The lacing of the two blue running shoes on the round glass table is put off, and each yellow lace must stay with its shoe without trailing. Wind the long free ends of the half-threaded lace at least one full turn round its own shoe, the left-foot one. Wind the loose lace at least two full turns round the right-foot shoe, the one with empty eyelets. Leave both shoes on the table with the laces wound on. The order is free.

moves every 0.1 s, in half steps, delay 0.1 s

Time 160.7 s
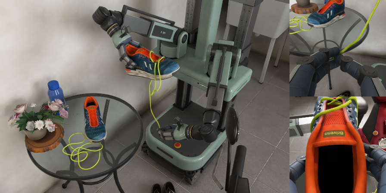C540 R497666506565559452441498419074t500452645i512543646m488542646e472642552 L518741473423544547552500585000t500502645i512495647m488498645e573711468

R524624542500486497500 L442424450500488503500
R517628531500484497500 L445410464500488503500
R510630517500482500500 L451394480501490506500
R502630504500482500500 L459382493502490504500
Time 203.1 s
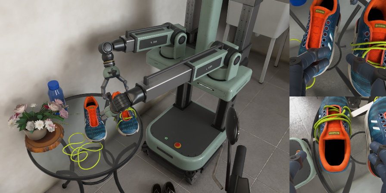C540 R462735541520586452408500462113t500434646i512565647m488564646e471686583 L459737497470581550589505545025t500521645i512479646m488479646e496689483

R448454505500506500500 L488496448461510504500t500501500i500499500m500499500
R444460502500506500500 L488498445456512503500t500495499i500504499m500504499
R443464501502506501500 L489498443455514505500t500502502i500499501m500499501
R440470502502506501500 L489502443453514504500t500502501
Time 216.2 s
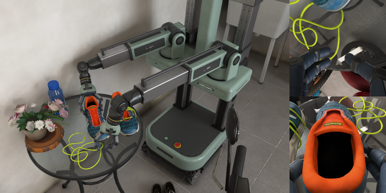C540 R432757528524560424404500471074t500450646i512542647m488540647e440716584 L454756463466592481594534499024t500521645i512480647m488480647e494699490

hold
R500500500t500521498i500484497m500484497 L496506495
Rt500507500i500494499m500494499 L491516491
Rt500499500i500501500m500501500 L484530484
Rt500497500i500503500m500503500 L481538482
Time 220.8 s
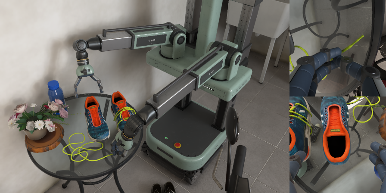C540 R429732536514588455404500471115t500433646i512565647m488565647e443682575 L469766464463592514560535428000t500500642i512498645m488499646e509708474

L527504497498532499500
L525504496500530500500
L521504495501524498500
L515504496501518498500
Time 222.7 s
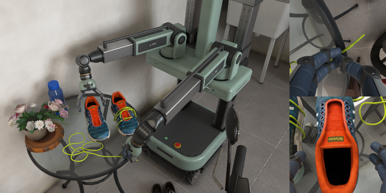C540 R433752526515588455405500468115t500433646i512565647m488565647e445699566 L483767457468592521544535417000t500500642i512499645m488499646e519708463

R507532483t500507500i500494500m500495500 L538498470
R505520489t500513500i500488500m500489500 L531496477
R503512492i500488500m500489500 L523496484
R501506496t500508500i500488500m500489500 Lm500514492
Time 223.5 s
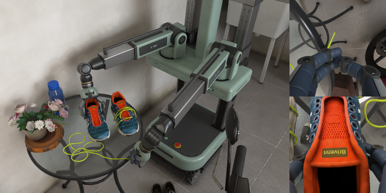C540 R434758523515588455405500468080t500448646i512545647m488545647e446703564 L490767452468592521544535417000t500500642i512499645m488499646e524708459

Rt500498500i500499500m500499500 Lt500504502i500499501m500500499
Rt500507500i500492499m500496499 Lt500505502i500497501m500499500
Rt500517499i500483498m500488498
Rt500525497i500480497m500482497
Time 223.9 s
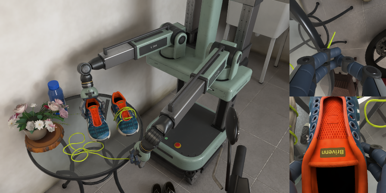C540 R434758523515588455405500468076t500449646i512543646m488542647e446703564 L490767452468592521544535417000t500503643i512497646m488497646e524708459

R500498503t500524498 Lt500503501
R500496503t500527497i500476497m500479497
hold
Lt500503501
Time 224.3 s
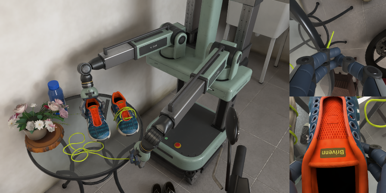C540 R434758523515588455405500468073t500451645i512542646m488541646e446703564 L490767452468592521544535417000t500503643i512497646m488497646e524708459

hold
Li500498501m500499500
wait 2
L503496502503502502500i500499500
L505492506508504503500t500505501i500497500m500497500
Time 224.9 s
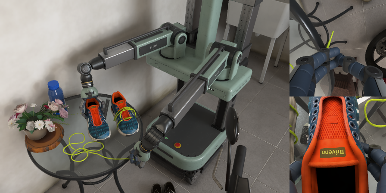C540 R434758523515588455405500468073t500451645i512542646m488540647e446703564 L490767452468592521544535417000t500505643i512495646m488496646e524708459

L508490510515504506500t500510502i500492501m500491501
L507488515519504508500t500513502i500488501m500487501
L508488513519504508500t500511501i500489500m500488501
L506490512518502505500t500506501i500493500
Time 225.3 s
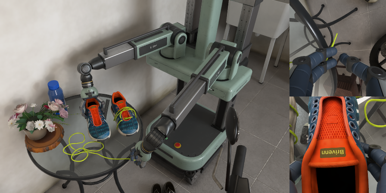C540 R434758523515588455405500468073t500451645i512542646m488540647e446703564 L491765454465589530540543419011t500515645i512487647m488487647e527709456

L504492508520484497500i500497500m500497500
L502496504523460484500
L502498501528434474500
L502498501535416464500t500499500
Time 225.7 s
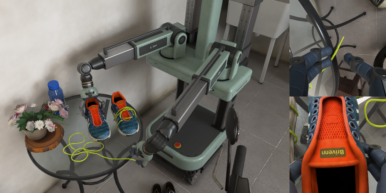C540 R434758523515588455405500468073t500451645i512542646m488540647e446703564 L491764455464586536552551431020t500519645i512482647m488482647e528710454

L500498500540402460500i500501500m500501500
L500498500543396457500t500499500
L500498500544392455500
L502498501547392455500
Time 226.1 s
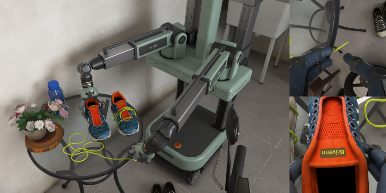C540 R434758523515588455405500468073t500451645i512542647m488540647e446703564 L492764455463586535589544485018t500518645i512483647m488483647e528709454

L500498500547390455500
L500498500547390455500
L500498500547390455500
L502498501547392455500
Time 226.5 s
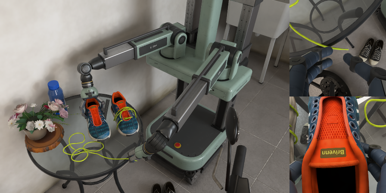C540 R434758523515588455405500468074t500451645i512542647m488541647e446703564 L491764455464586536584513553018t500518645i512483647m488483647e528709454

L502498501547392455500
L500498500544392455500
L500498500540402460500
L500498500534416465500
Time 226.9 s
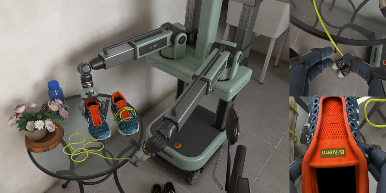C540 R434758523515588455405500468074t500451645i512542647m488541647e446703564 L492764455464586536533476591018t500518645i512483647m488483647e528710454

L502498501523446477500
L502498501511472488500
hold
L500498500
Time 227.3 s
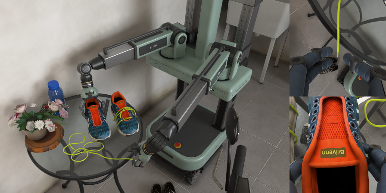C540 R434758523515588455405500468074t500451645i512542647m488541647e446703564 L492764455464586536500462592018t500518645i512483647m488483647e528709454

hold
hold
L502500501501502506500
L503502500502502514500
L506506499503504527500
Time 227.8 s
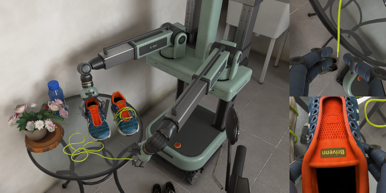C540 R434758523515588455405500468074t500451645i512542647m488541647e446703564 L492764455461585536502462592018t500518645i512483647m488483647e529710454

L508510499505504535500
L508514499504506542500
L507514500505506545500
L504516501507508546500
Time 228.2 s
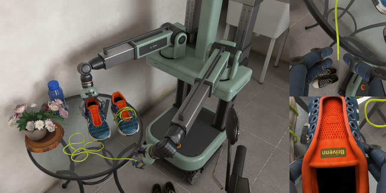C540 R434758523515588455405500468074t500451645i512542647m488541647e446703564 L492767455444573540514461591018t500518645i512483647m488483647e539718452

L502518504507508546500
L499520504505506545500
L499518504503506544500
L499514504504504537500
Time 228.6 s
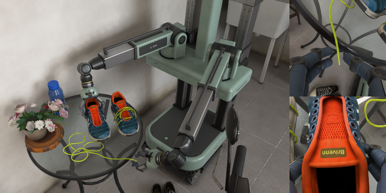C540 R434758523515588455405500468074t500451645i512542647m488541647e446703564 L492769456429554544528464589018t500518645i512483647m488483647e546730451

L499510504503504527500
hold
hold
L500498500500500503500
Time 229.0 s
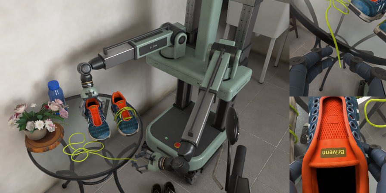C540 R434758523515588455405500468074t500451645i512542647m488541647e446703564 L492771456424545546533466588018t500518645i512483647m488483647e549736450

hold
hold
L498502503
L494504505
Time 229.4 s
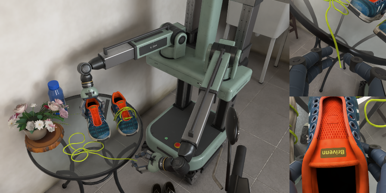C540 R434758523515588455405500468074t500451645i512542647m488541647e446703564 L492771456423544546534467588018t500518645i512483647m488483647e549737450

L486508510
L482510512
L484510513
L488506511
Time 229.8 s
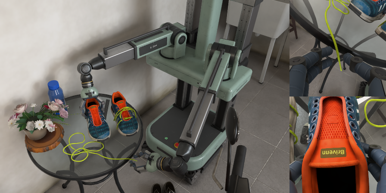C540 R434758523515588455405500468074t500451645i512542647m488541647e446703564 L489773458423544546534466588018t500518645i512483647m488483647e547739451

L493502507
hold
Lt500496501i500505500m500505500
hold
Lt500497501i500505500m500506500
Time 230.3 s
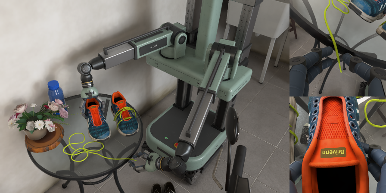C540 R434758523515588455405500468074t500451645i512542647m488541647e446703564 L489773458423544546534466588012t500515645i512485647m488485647e546739452

Lt500496501i500505500m500506500
Lt500496501i500505500m500506500
Lt500496501i500506500m500506500
Lt500495500i500506500m500506500
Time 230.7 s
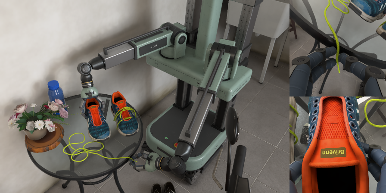C540 R434758523515588455405500468074t500451645i512542647m488541647e446703564 L488773458423544546534466588000t500509645i512491647m488492647e546739452

Lt500495500i500506500m500507500
Lt500494499i500507499m500507499
Lt500497498i500504498m500505498
L495500504t500487494i500511495m500512494
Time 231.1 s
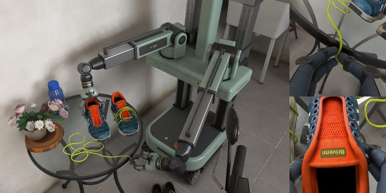C540 R434758523515588455405500468074t500451645i512542647m488541647e446703564 L488773458423544546533467588000t500508647i512493648m488494648e546739452

Lt500479489i500518492m500518491
Lt500474485i500522489m500522488
hold
hold
hold
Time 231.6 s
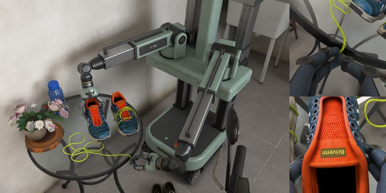C540 R434758523515588455405500468074t500451645i512542647m488541647e446703564 L488773458423544546533466588000t500503645i512495647m488498647e546739452

R502492501 L498490503
R502486501 L500482503
R504474501 L503470500
R506464502 L504458498
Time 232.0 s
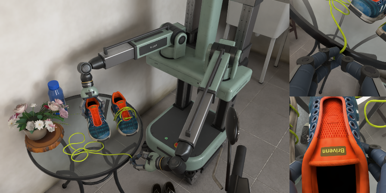C540 R434756523515588456405500468074t500451645i512543647m488541647e446702564 L488771458423544546533466588000t500503645i512495647m488498647e546737452

R509452501 L506444495498500499500t500481488i500517491m500517491
R512438501 L506430495t500486493i500513494m500512494
R514426500 L503414495497500500500t500490495i500510496m500509496
R517416500 L498402496494498501500
